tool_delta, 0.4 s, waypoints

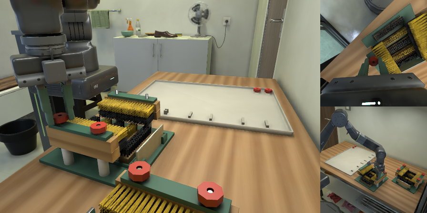R -198 180 394, 0 100 0, 80 0 60, 27. Base. Camera 301, 0 38 92, 100 1 0

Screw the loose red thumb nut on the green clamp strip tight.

R501499500500499500515 B500500500
